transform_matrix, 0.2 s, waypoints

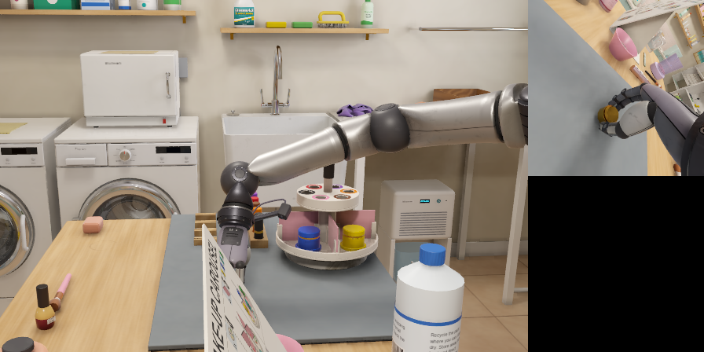R 523 -367 28, 0 0 -100, 50 87 0, 28, tips 12 17 105, 20 59 106, 5 57 106, -9 34 55. Base. Camera 835 512 486, -37 -89 -26, -93 38 1
matrix: -0.865 0.502 0.001 0.523 0.502 0.865 -0.002 -0.367 -0.001 -0.001 -1.000 0.028; gripper: 0.028; thumb: 0.012 0.017 0.105; index: 0.020 0.059 0.106; middle: 0.005 0.057 0.106; ring: -0.009 0.034 0.055
base: 0.000 0.000 0.000

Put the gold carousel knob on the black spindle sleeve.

matrix: -0.865 0.502 0.001 0.522 0.502 0.865 -0.002 -0.368 -0.001 -0.001 -1.000 0.029; gripper: 0.012; thumb: 0.013 0.025 0.103; index: 0.020 0.057 0.105; middle: 0.005 0.056 0.104; ring: -0.009 0.034 0.052
